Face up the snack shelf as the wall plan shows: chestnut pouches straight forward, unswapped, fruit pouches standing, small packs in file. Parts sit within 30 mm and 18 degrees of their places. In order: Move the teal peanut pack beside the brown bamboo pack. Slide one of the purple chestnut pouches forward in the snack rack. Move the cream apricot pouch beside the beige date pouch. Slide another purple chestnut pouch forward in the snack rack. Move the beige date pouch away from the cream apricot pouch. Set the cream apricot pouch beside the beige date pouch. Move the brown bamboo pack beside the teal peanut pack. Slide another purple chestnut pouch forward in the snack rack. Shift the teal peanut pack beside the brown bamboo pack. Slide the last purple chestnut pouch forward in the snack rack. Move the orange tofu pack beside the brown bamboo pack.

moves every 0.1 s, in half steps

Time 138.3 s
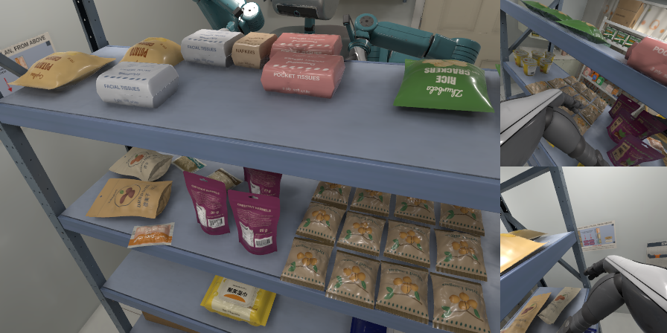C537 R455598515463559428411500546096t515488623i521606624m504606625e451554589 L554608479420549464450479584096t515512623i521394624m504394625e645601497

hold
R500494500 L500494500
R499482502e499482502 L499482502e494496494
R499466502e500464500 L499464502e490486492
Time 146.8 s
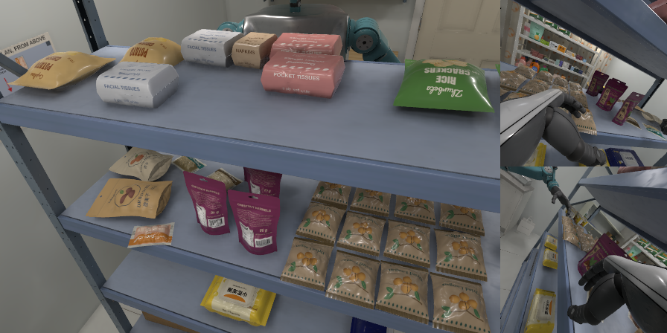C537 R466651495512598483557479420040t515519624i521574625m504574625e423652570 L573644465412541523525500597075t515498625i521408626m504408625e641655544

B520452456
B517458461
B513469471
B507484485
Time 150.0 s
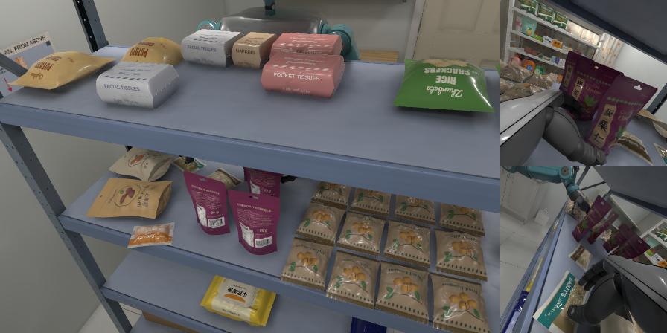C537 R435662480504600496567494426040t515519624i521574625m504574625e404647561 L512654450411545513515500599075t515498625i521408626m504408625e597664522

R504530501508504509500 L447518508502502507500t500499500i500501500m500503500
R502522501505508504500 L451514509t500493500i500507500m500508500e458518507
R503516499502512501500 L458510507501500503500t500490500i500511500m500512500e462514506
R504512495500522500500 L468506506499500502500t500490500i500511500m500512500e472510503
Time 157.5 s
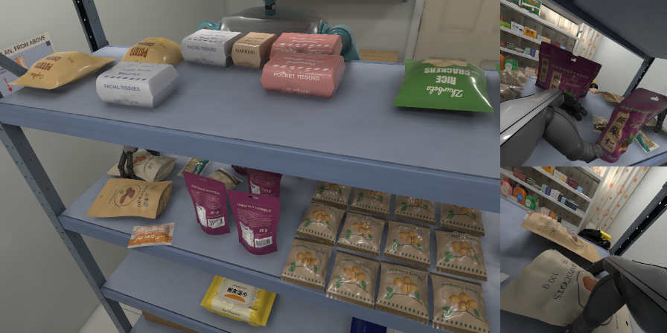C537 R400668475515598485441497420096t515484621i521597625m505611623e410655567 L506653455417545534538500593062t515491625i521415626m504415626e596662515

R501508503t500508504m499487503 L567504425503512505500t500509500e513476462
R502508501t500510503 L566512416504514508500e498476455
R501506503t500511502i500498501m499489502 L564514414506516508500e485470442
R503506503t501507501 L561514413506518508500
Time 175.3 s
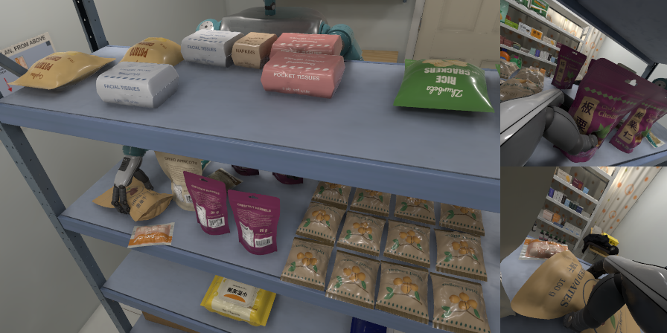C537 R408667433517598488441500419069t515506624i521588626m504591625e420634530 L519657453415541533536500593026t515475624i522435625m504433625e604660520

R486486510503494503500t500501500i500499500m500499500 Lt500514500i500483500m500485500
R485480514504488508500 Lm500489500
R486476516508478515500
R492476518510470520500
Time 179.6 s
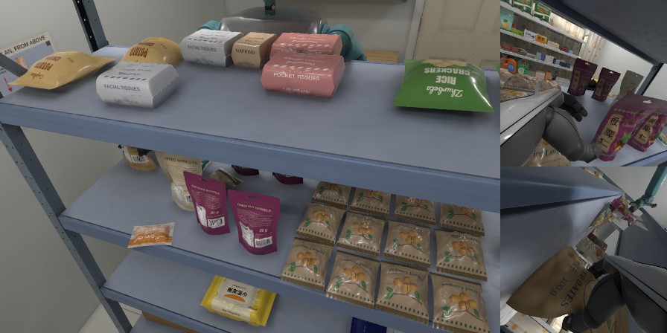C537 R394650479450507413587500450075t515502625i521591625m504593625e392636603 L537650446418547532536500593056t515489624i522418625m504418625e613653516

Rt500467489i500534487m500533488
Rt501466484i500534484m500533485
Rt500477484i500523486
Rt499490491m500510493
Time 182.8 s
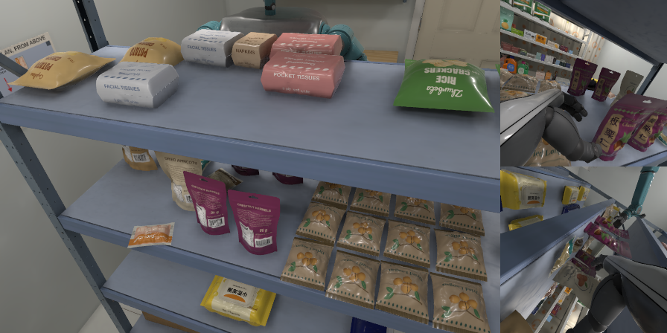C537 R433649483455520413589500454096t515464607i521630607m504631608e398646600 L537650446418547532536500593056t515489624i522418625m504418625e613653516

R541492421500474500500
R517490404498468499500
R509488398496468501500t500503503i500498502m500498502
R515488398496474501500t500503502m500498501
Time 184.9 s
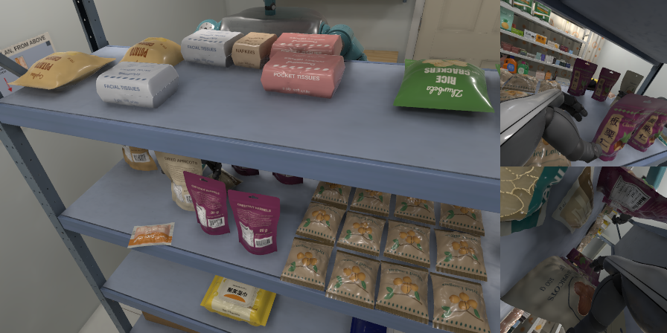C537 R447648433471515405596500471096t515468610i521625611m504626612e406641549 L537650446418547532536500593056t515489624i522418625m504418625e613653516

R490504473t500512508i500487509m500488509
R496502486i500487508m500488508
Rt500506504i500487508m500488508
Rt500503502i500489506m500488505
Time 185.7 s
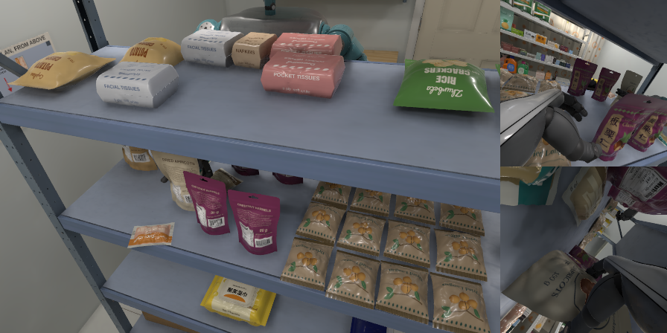C537 R446648429471514405596500471096t515486622i521597626m504598625e407640546 L537650446418547532536500593056t515489624i522418625m504418625e613653516

R500500500t500512502i501496499m500495500
Rt500509501i500496500m500495500
Rt500505500
Rt500505500
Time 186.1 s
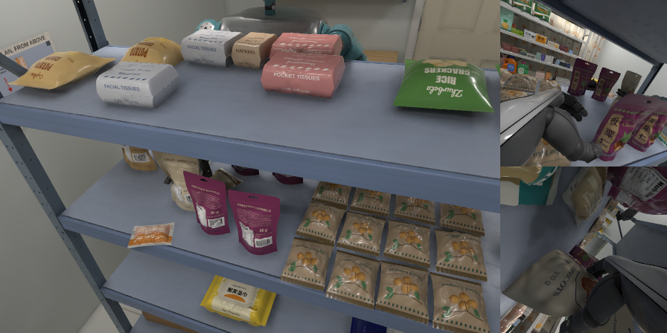C537 R446648429471514405596500471081t515497624i521594625m504593625e407640546 L537650446418547532536500593056t515489624i522418625m504418625e613653516

Rt500504501i500496500m500498500
Rt500508501i500493500m500497500
Rt500508501i500493500m500496500
Ri500494500
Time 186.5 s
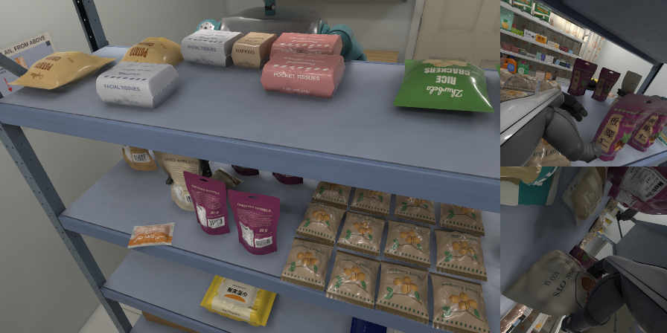C537 R446648429471514405596500471072t515503625i521589625m504591625e407640546 L537650446418547532536500593056t515489624i522418625m504418625e613653516

Rm500497500
Rt500502500
Rt500501499i500499500
Rt500500499
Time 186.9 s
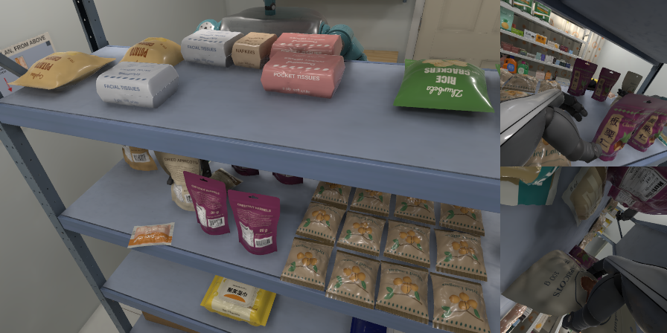C537 R446648429471514405596500471068t515504625i521587625m504588625e407640546 L537650446418547532536500593056t515489624i522418625m504418625e613653516

Ri500499500
Rt500501500i500498500m500498500
R500498500
R499492502
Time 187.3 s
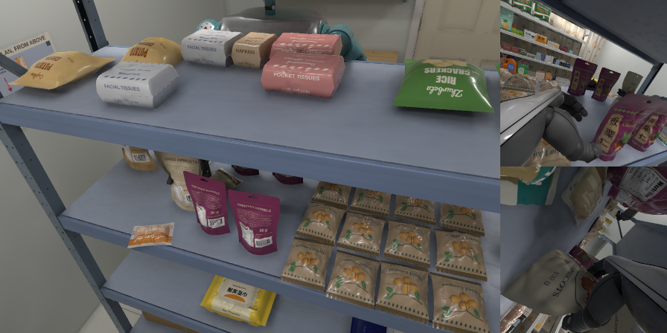C537 R446648429471514405596500471068t515504624i521587625m504587625e407640546 L537650446418547532536500593056t515489624i522418625m504418625e613653516

R500480506
R498468512m500499500
R497460520
R496466537
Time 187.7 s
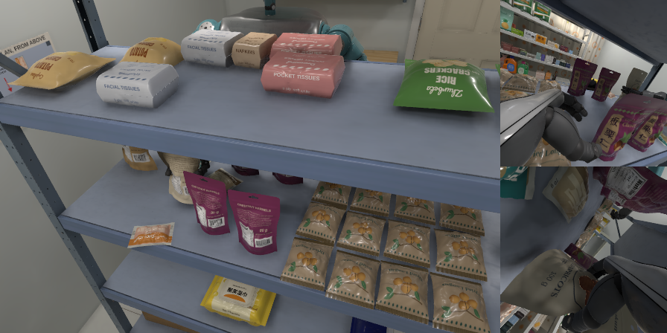C537 R445642432471514405596500471068t516504624i521586625m504587625e404638548 L537650446418547532536500593056t515489624i522418625m504418625e613653516

R492476556500498500500
R487488576
R484494587498498499500
R484498592500498500500
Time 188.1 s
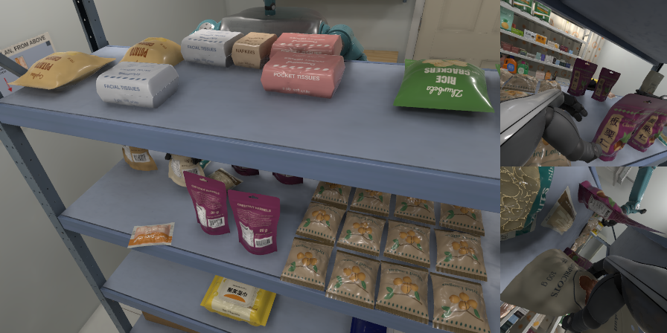C537 R443639446472514405596500472068t516504624i521586625m504587625e397638560 L537650446418547532536500593056t515489624i522418625m504418625e613653516

R486498592500498500500
R487498590500498500500
R483500589
R473500586
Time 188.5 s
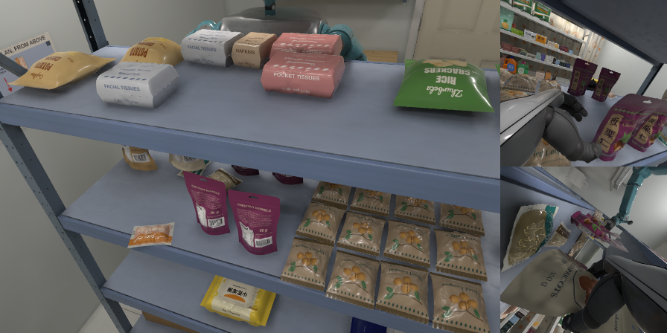C537 R439639468473514405596500473068t516504624i521586625m504587625e391637577 L537650446418547532536500593056t515489624i522418625m504418625e613653516

R465500581
R453502573498502499500
R442504567498506499500
R434506560500508500500
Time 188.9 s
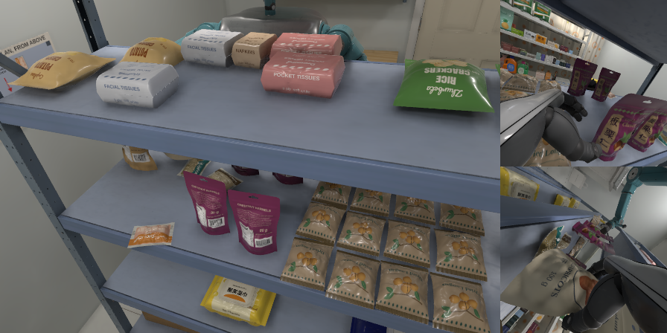C537 R428639483471514405596499471068t516504624i521586625m504587625e387629597 L537650446418547532536500593056t515489624i522418625m504418625e613653516

R430508553499508502500
R426510545497508501500
R425514536495510503500
R423518529493514502500
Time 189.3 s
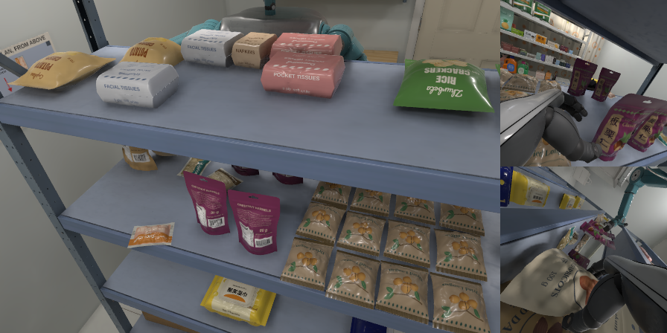C537 R413641492466511407594500465068t516504624i521586625m504587625e389623612 L537650446418547532536500593056t515489624i522418625m504418625e613653516

R422520525493514502500
R432522522495512503500
R446522516495510503500
R468520508
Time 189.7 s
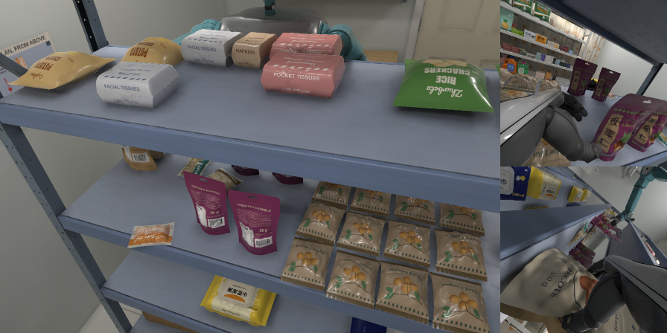C537 R400646496459507409591500459068t516504624i521586625m504587625e393627619 L537650446418547532536500593056t515489624i522418625m504418625e613653516

R485518501
R494514498
R498510499500502500500
hold
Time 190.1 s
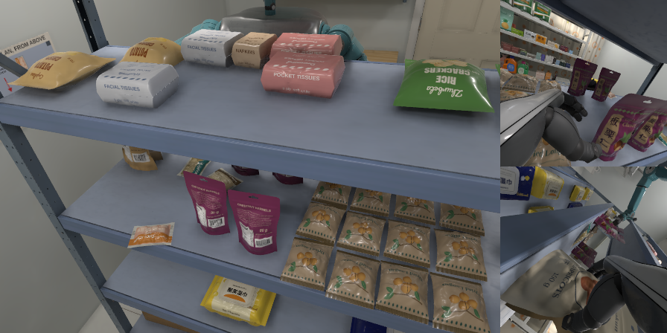C537 R399648496458507410591499458068t515504624i521586625m504587625e395629620 L537650446418547532536500593056t515489624i522418625m504418625e613653516

hold
hold
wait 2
Rt500501500
Rt500493500i501508499m500508499
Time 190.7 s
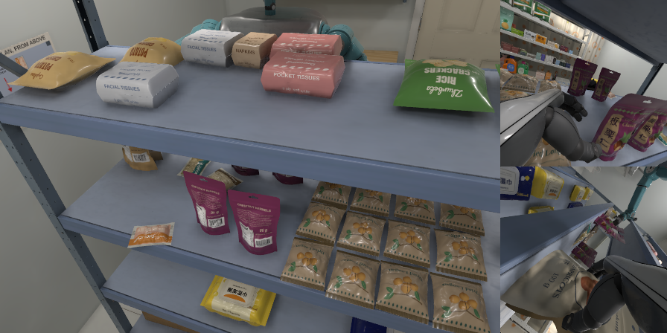C537 R399648496458507410591499457068t515503624i521587625m504587625e395629620 L537650446418547532536500593056t515489624i522418625m504418625e613653516

Rt499477495i501525493m500522495
Rt500468489i500536487m500532490
Rt502474487i500529487m500530488
Rt500485490
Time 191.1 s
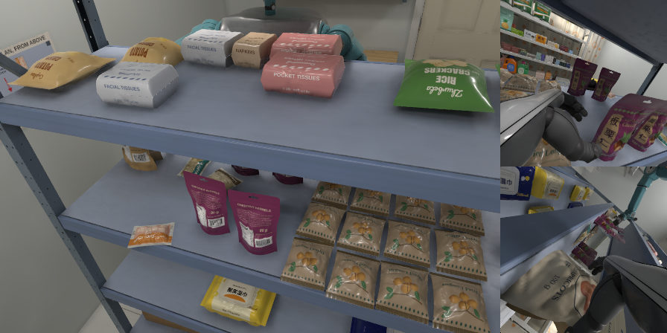C537 R399648496458507410591499457096t516470613i521623612m504622614e395629620 L537650446418547532536500593056t515489624i522418625m504418625e613653516

Rt499495495
hold
hold
hold
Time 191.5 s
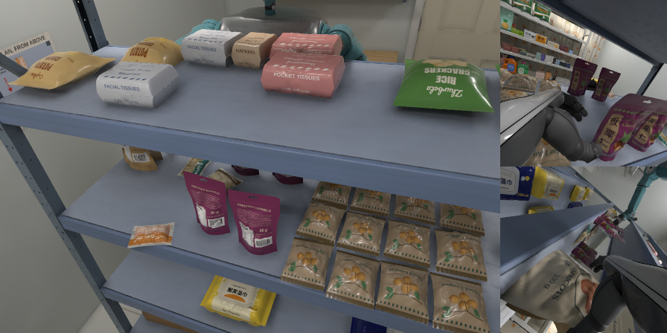C537 R399648496458507410591499457096t515468611i521625611m504626612e395629620 L537650446418547532536500593056t515489624i522418625m504418625e613653516

hold
hold
hold
hold
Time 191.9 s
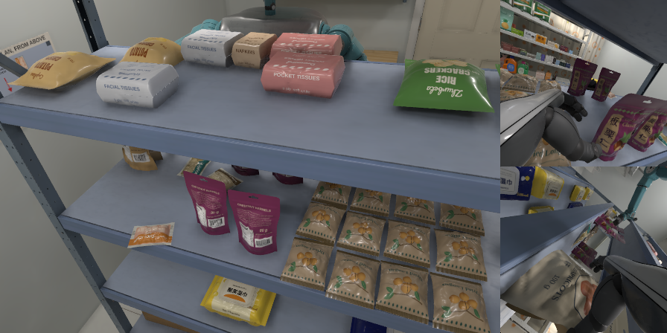C537 R399648496458507410591499457096t515468611i521625611m504626612e395629620 L537650446418547532536500593056t515489624i522418625m504418625e613653516

hold
hold
hold
hold
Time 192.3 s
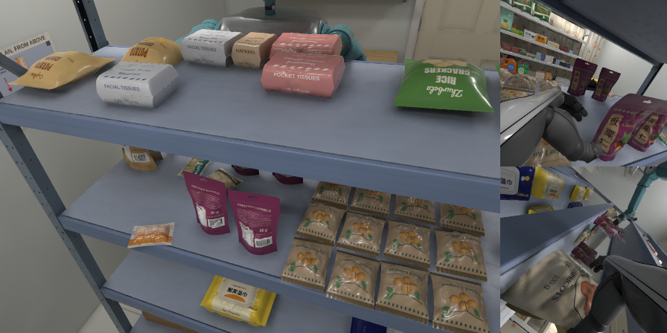C537 R399648496458507410591499457096t515468611i521625611m504626612e395629620 L537650446418547532536500593056t515489624i522418625m504418625e613653516

hold
hold
hold
hold
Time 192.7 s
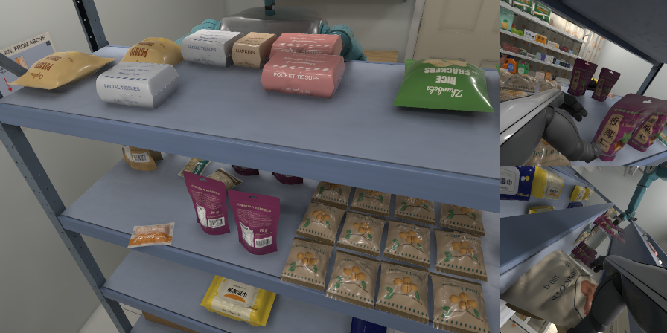C537 R399648496458507410591499457096t515468611i521625611m504626612e395629620 L537650446418547532536500593056t515489624i522418625m504418625e613653516

hold
R504500508
R508500520502500501500
R517502537504500499500
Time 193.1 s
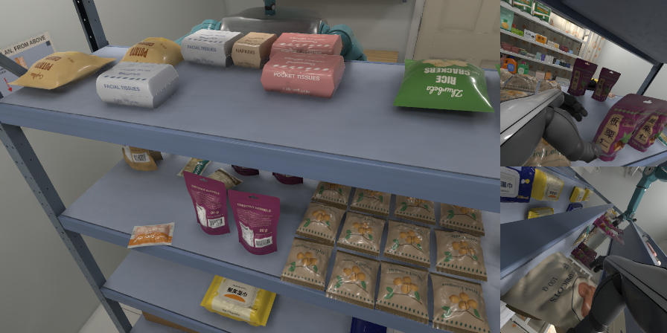C537 R400648498458508410591500457096t515468611i521625611m504626612e395629621 L537650446418547532536500593056t515489624i522418625m504418625e613653516

R525502552505500497500
R528502560506500496500
R528500560505500497500
R522500547505500497500
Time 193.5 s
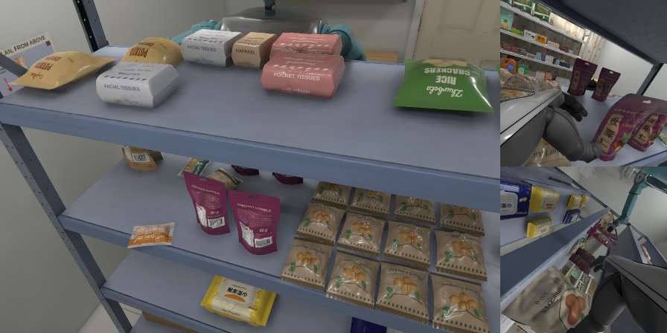C537 R406649511458513410591500458096t515468611i521625610m504626612e401624632 L537650446418547532536500593056t515489624i522418625m504418625e613653516

R515500532
R508500515
R503500505
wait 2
Ri500500501
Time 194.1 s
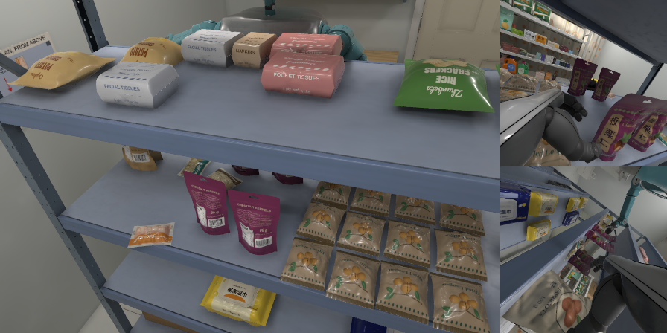C537 R407649514458514410591499458096t515468611i521626611m504626612e403622636 L537650446418547532536500593056t515489624i522418625m504418625e613653516

Rt500503503i500496505m500498502
Rt501509508i500489509m500492507
Rt499516510i500480512m500490508
Rt500516509i500487508m500488509
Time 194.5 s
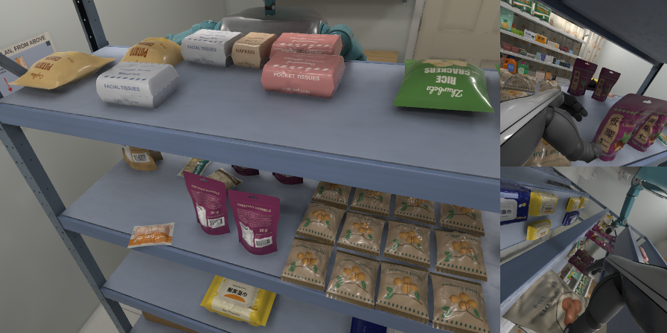C537 R407649514458514410591499458096t515480619i521611621m504618619e403622636 L537650446418547532536500593056t515489624i522418625m504418625e613653516

Rt501511505i500491504m500487507
Rt501505502i500496502
hold
hold
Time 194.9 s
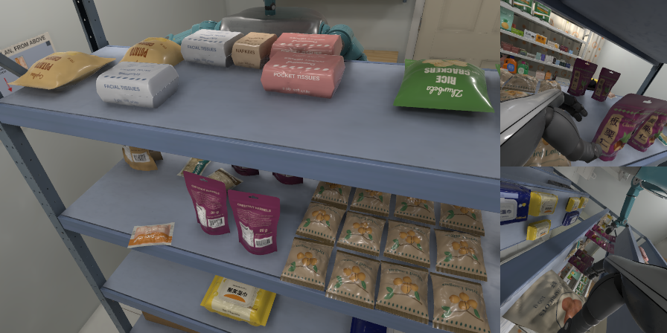C537 R407649514458514410591499458096t515487623i521606624m504607625e403622636 L537650446418547532536500593056t515489624i522418625m504418625e613653516

hold
B500503500
B500514500
R503500499502500501500 B501530499
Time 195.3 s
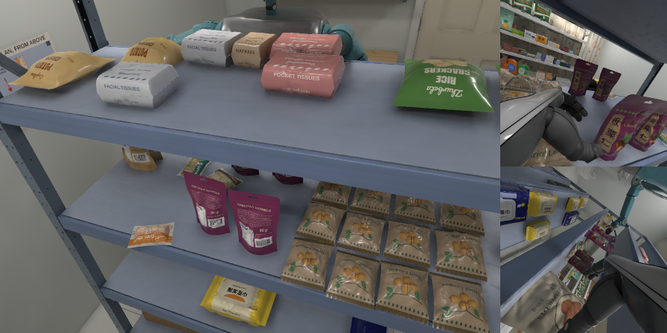C537 R410649513458514410591499458096t515487623i521606624m504607625e405622635 L540650445418548532536500593056t515489624i522418625m504418625e615653516

B502544498
B502552498
B502554499
B502549499
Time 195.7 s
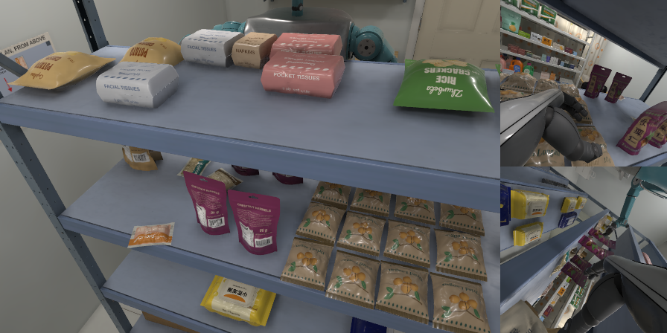C537 R432649504458514411590500457096t515487623i521606624m504607625e425622627 L562651436418547532536500593056t515489624i522418625m504418625e634653507

B502539499
B501525499
B501511499
B507508498
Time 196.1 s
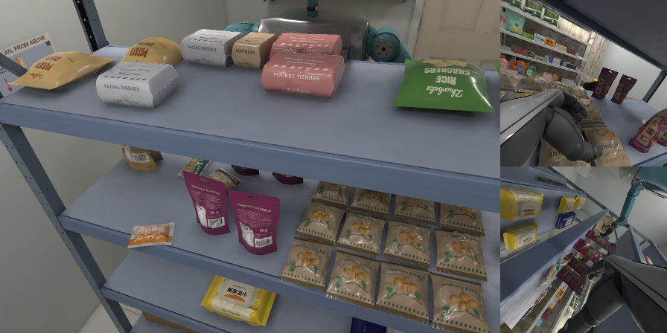C537 R441649500457514411590500457096t515487623i521606624m504607625e437622623 L570650431418547532537500593056t515489624i522418625m504418625e645653501

R492502504 B516517495
B525530493
B530537492
B530537492
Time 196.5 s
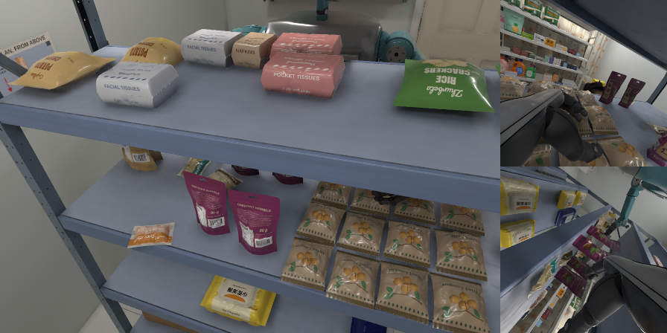C537 R448649487455514412589500455096t515487623i521606624m504607625e445622612 L576651415419547534539500592056t515489624i522418625m504418625e651653487

B524530493
B514517495
hold
hold
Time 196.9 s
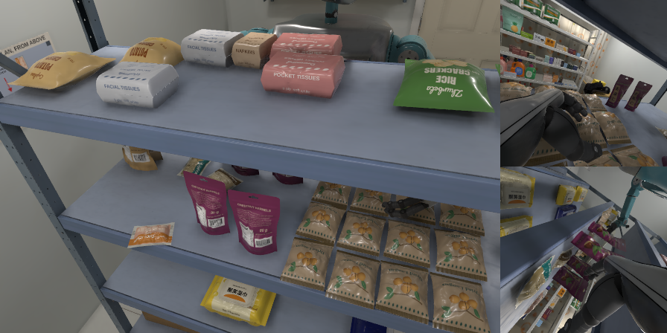C537 R450649481454514412589500454096t515487623i521606624m504607625e451622604 L577651408419547535540500592056t515489624i522418625m504418625e655653475

hold
hold
hold
hold
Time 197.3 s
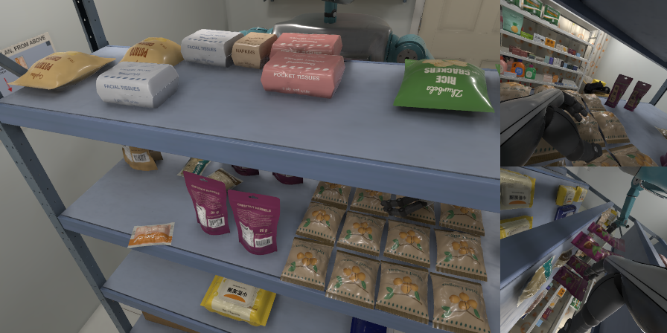C537 R450649482454514412589500454096t515487623i521606624m504607625e451622604 L577651409419547535540500592056t515489624i522418625m504418625e655653476

hold
hold
hold
hold
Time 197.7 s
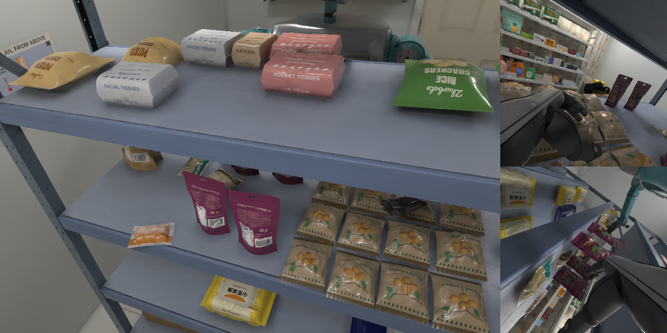C537 R450649482454514412589500454096t515487623i521606624m504607625e451622604 L577650409419547535540500592056t515489624i522418625m504418625e655653476

hold
hold
hold
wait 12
R488502492501506496500t500507502i500499501m500497501 L483502494501500503500i500499500m500499500
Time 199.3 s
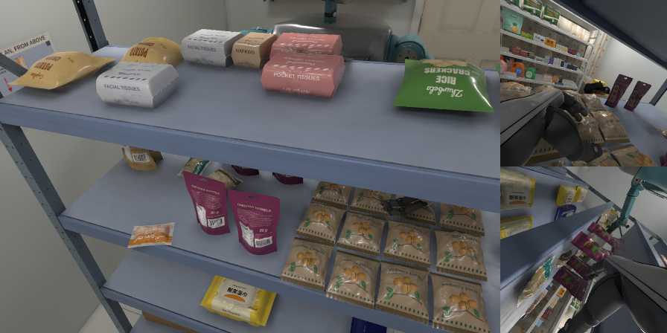C537 R450649482454514412589500454096t515487623i521606624m504607625e451622604 L577650409419547535540500592056t515489624i522418625m504418625e655653476

R475502481503514492500t500513501i500493501m500492500 L464504488504502506500t500506500i500493500m500494500
R454504468506526487500t500516501i500488501m500488500 L435506479508504509500t500510500i500489500m500490500
R437506456508536482500t500512500i500487500m500488500 L411510468511504512500
R425508448509540478500t500512500i500488500m500488500 L396512463512502515500
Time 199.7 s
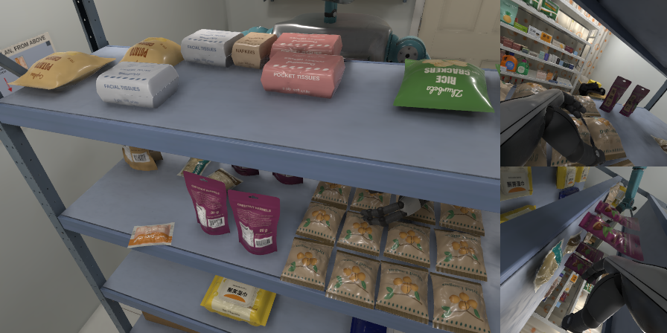C537 R441650476441522422579495439075t516503624i521593625m504595625e448627599 L565651405417540539542498591073t515497625i522409625m504409625e646655469

R423508445510542476500t500512500i500488500m500488500 L392510462512502515500
R439506450513538475500t500511500i500488500m500488500 L391506461508498509500
R461504458513530468500t500509500i500489500m500488500 L392504458503494503500
R494502468515520461500t500502500i500495500m500495500 L395498455496488494500
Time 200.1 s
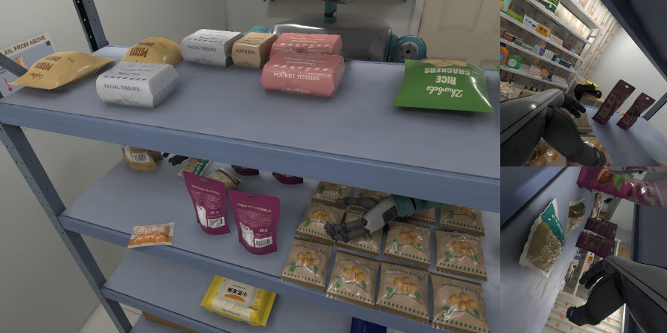C537 R427652465430543444556486419045t515517624i521577625m504578625e441632585 L539653395415532541542495591076t515499624i522408625m504408625e628656459

R520500479515512456500t500502500i500496500m500495500 L396492453492482487500
R536498487516506453500t500499500i500499500m500499500 L399490454489480484500
R542500489515502450500t500504499i500496499m500498499 L408490459486480485500
R542500487515500450500t499500500i500499500m499500500 L429492466489484488500
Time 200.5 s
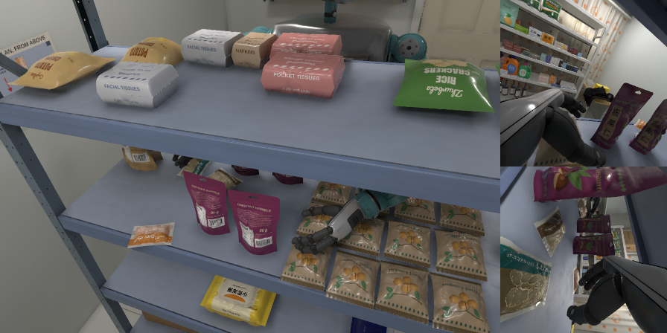C537 R435654463447571453546478414040t516519624i521573625m504575625e435626577 L519651386414544527530499595076t515499624i522407625m504408625e612651452

R542500487515500450500t500504500i500497500m500498500 L453494476492488491500
R542500487515502450500t500500501i500501500m500499500 L477498488
R544500487515502450500i500501500m500499500
R542502487515502450500t500499500
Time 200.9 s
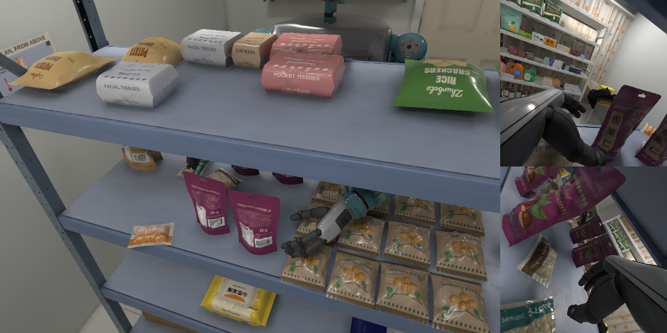C537 R445654460476590463536473411040t515519625i521574625m504574625e432625570 L515651383415547523526500596076t515499624i522407625m504408625e607649450

R542502487515502450500
R542502487515502450500
R540504486515502450500
R540506486515502450500
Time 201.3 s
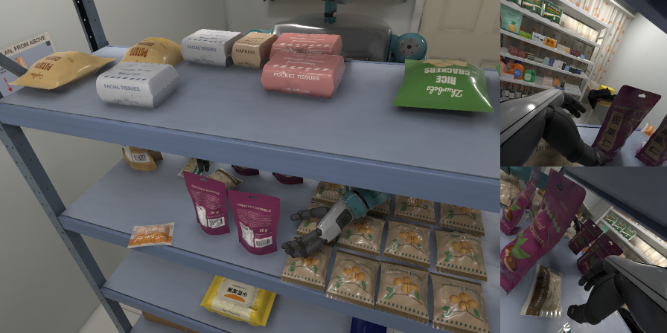C537 R454655458505596472526472408040t515519624i521574625m504574625e433629563 L515651383415547523526500597076t515499624i522407625m504408625e607649450

R540506488515502450500
R540506488514502452500
R535506489512502458500
R528504492509502467500
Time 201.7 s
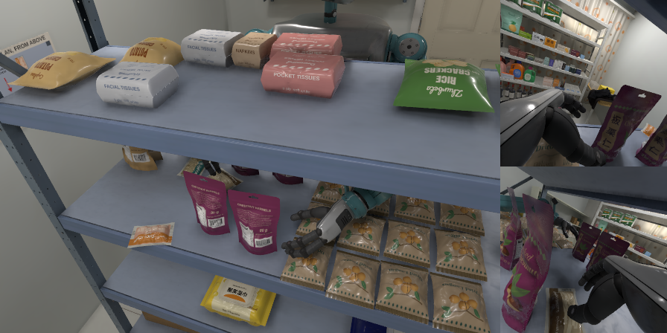C537 R464656456539590482514475404040t515519624i521574625m504574625e435635558 L515651383415547523526500597076t515499624i522407625m504408625e607649450

R518504496507500479500
R509502497504500489500
hold
hold
hold
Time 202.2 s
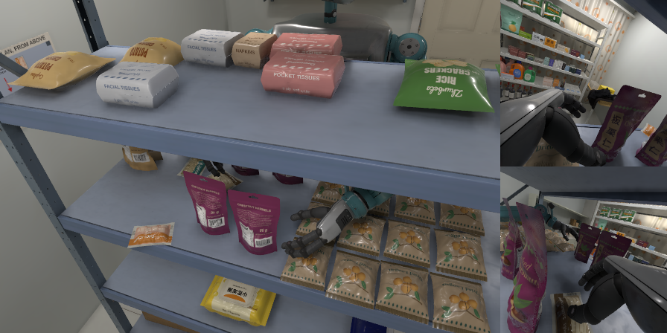C537 R466657456546587484512476404040t515519624i521574625m504574625e436637556 L515651383415547523526500597076t515499624i522407625m504408625e607649450

R500504500504498501500 L491504501
R500510500509496503500 L482508503501502503500
R501518498520494504500 L466514508501504504500
R501522496525490506500 L454520510502506507500e473494499
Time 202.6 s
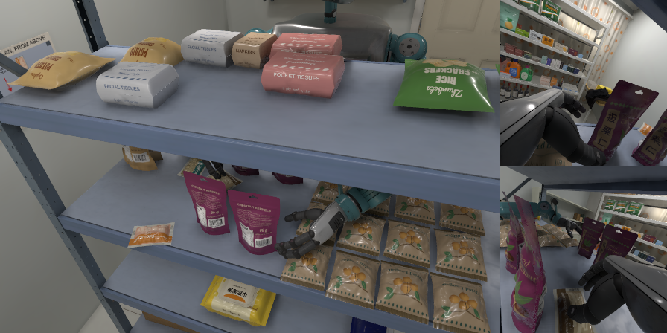C537 R467659456544589494516486402040t515519624i521574625m504574625e436637553 L510653385414545525528500596076t515499624i522407625m504408625e604649450

R502526494525490506500 L448522512502506507500e474490496
R501526496522492505500 L447520514503504505500t500497500i500503500m500503500
R501526498514496503500 L451516515501502504500t500492500i500509500m500508500
R500522500508498503500 L454508516t500488500i500513500m500512500
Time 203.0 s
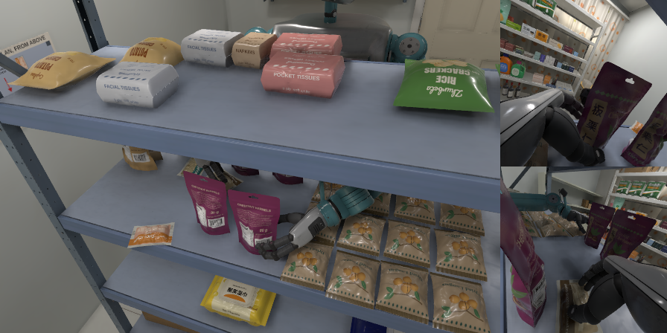C537 R467665456542590508521499402039t515520624i521574625m504574625e437637545 L499657387413541528531500595066t515494624i522414625m504413625e598648450

R494516500503506503500 L464506513t500488500i500512500m500512500
R484512497501514503500 L477502507502500501500t500489500i500512500m500512500
R472508495501524503500t499499500m500501501 L487502502t500491500i500505500m500505500
R462506494503532505500 L494500500500500500500t500498500i500504500m500505500
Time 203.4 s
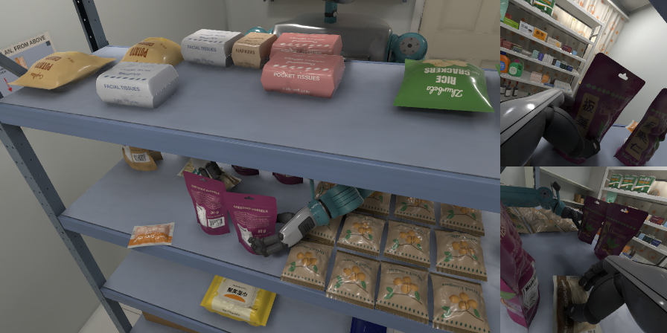C537 R464666455541591506512501401039t517520624i521574625m504574625e436637546 L495657389413540529531500595042t515482625i522426625m504425626e593647451

R454506493502540507500t497499500 Lt500497500
R450506492502542507500t497499500 L497500501t500499500m500502500
R448506491504544508500 Lt500494499i499504499m500503499
R449506489504544508500t497499500m499503501 Lt500493499i499505499
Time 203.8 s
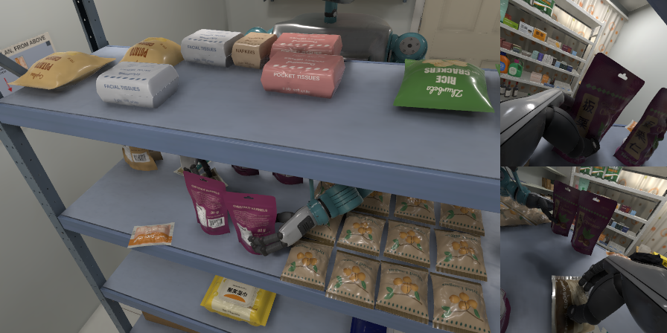C537 R454666452536593495480503402039t516519624i521574625m505572625e435635549 L495657389413541529531500595037t515480624i521429625m504427625e593647451

R449506489504544508500m499504501 Lm500503499
R448506491504544508500t497500500 Lt500495499i500503500m500503500
R448506491504544508500m499505501
R449506489502544507500t498501500 Lt500498500
